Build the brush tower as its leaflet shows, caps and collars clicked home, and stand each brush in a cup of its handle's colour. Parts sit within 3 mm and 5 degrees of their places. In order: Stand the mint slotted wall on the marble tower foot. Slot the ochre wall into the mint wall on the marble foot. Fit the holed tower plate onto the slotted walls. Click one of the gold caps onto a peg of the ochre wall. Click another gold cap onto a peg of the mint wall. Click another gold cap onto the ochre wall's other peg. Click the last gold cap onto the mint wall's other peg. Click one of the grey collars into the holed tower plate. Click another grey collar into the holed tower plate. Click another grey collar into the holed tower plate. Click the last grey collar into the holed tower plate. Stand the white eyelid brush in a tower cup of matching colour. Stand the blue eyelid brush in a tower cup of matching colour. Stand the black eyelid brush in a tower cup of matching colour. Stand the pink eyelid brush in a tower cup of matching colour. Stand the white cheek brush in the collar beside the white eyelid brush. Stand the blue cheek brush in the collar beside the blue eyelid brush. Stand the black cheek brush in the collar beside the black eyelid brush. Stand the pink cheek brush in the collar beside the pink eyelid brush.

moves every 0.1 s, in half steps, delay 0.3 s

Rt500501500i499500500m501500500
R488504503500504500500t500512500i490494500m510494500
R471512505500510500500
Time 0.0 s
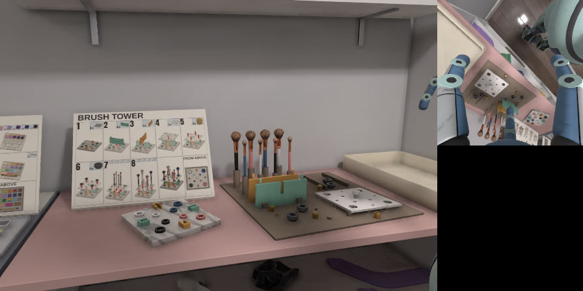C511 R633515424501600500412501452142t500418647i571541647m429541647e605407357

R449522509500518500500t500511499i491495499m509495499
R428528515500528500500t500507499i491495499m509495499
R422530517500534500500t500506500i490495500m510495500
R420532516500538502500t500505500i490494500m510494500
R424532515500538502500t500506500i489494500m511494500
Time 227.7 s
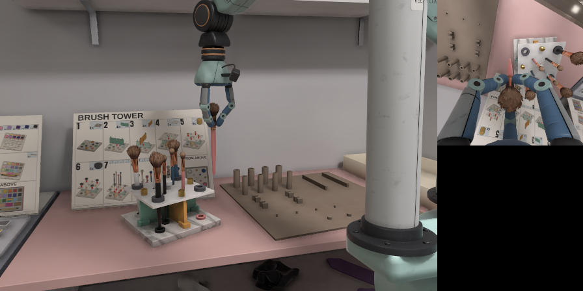C511 R498526459498600500400499491011t500487646i511506646m487508646e557428407

R488508479i490494494m510494495
R495508491t500507497i491495495m509495496
hold
hold
hold
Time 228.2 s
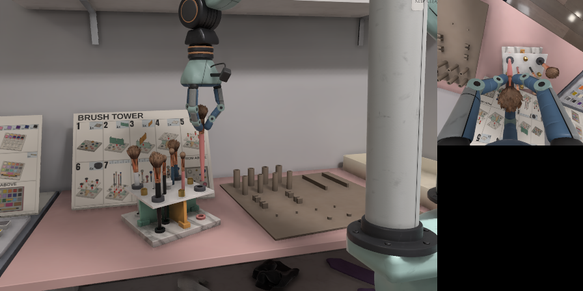C511 R492526448499600500401499485011t500487646i511506646m487508646e555426401

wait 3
R493508505504500500500
R489518511
R491526509502500500500
R496530504502500500500
R500542500
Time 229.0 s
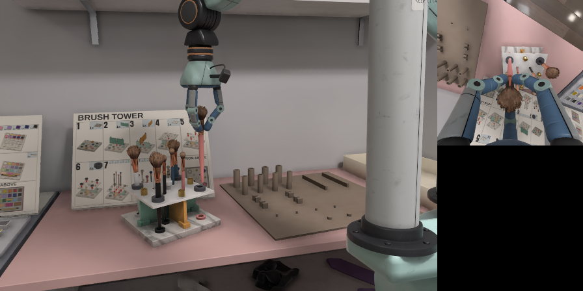C511 R492527448499600500401499485011t500487647i511506646m487508646e554426401

R502552500
R502556502
R500558500
R500548500
R500538500
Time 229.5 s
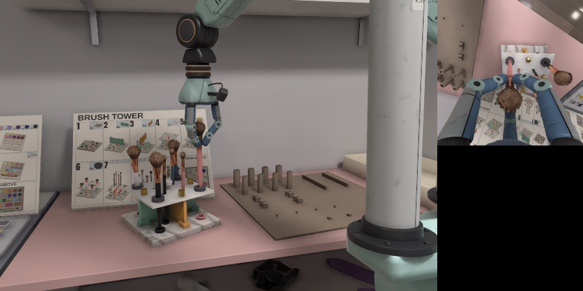C511 R491537449499600502401499485011t500487647i511506646m487508646e551430404

R500528500t500508496m510494494
R500520500
hold
R500502500m509495495
hold
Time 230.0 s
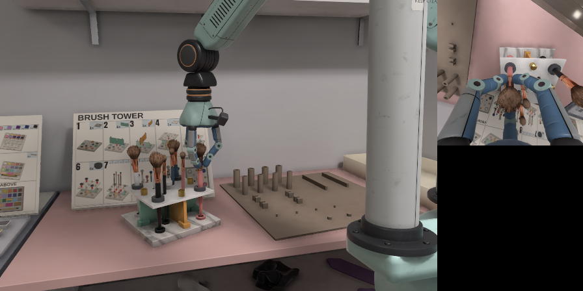C511 R491550449499600502401499485011t500487647i511506646m487508646e547435407

hold
Rt500504499i496497498m505497498
Rt500499500i500499500m501500500
Rt500498500i502501500m498501500
Rt500496500i503502500m496502500
Rt500489500i510506500m491505500
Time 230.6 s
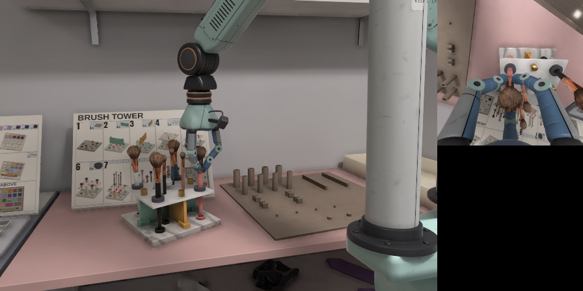C511 R491551449499600502401499485012t500487647i511506646m487508646e546436408

Rt500486500i513508500m488507500
Rm492505500
Ri506504500
hold
hold
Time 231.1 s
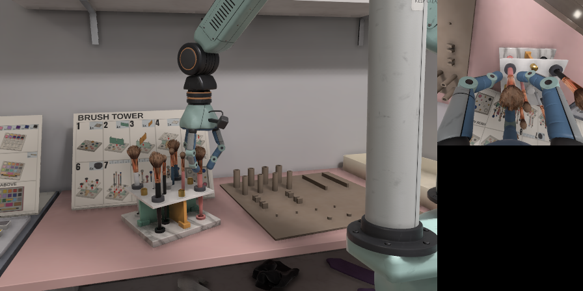C511 R491551449499600502401499485035t500474647i521512647m477513646e546436408

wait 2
R500482500
R500460500
R500444500
R502436498t500494500i505503500m495503500
R509442493t500482500i515509500m484509500
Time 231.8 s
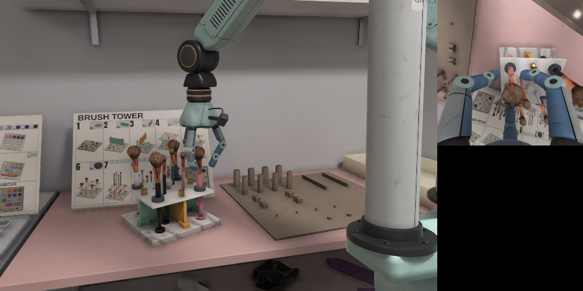C511 R491548449499600502401499485042t500471647i525515647m475515646e547435407

R520452484t500477500i521512500m479512500
R541464468
R561472450
R574478439
R581482435498500498500
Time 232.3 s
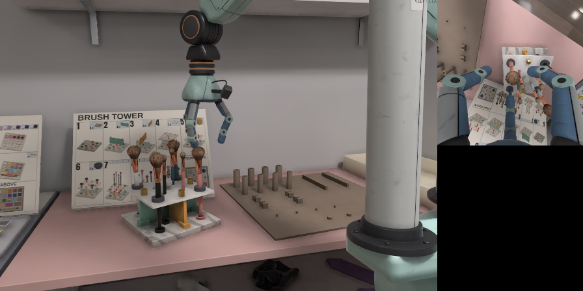C511 R494533447498600502401499485078t500452647i540523647m460523647e553428402

R583482434
R581482435496500498500
R580484437
R578484437
R567484446
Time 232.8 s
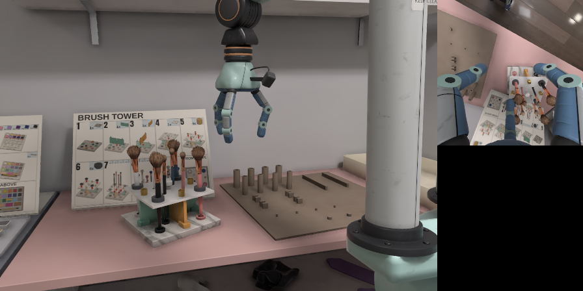C511 R515528429498600502401499485091t500447647i546527647m454527646e570415389

R554488457
R539492470
R524496480
R511498491
hold
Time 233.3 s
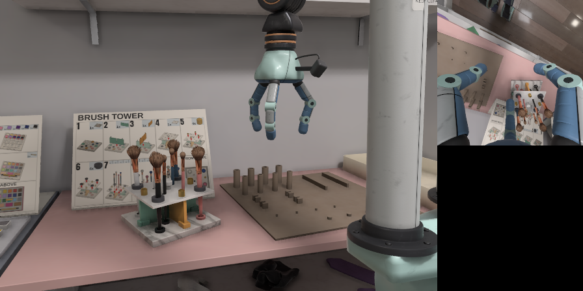C511 R533524415499600501401499485091t500447647i546527647m454527646e588408376

hold
hold
hold
hold
hold
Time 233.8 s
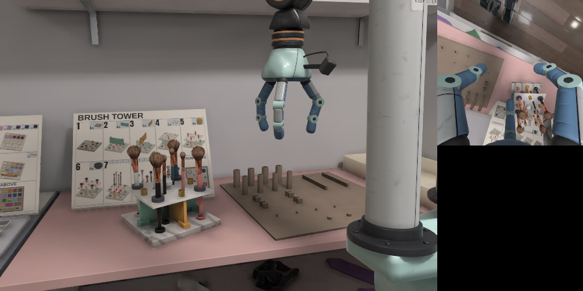C511 R535524413499600500401499485091t500447647i546527647m454527646e591407373

hold
hold
hold
hold
hold
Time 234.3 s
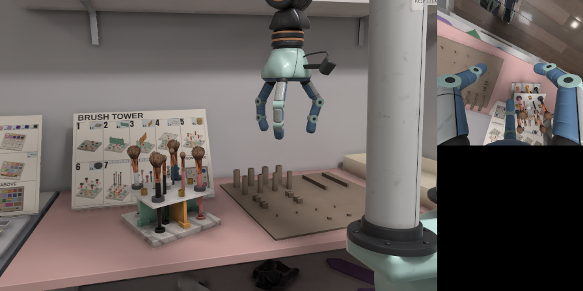C511 R535524413499600500401499485091t500447647i546527647m454527646e591407374

hold
hold
hold
hold
hold
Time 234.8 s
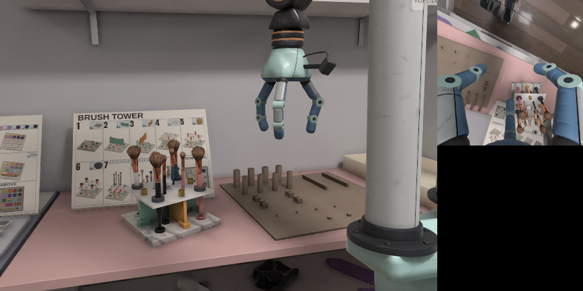C511 R535524413499600500401499485091t500447647i546527647m454527646e591407374

done
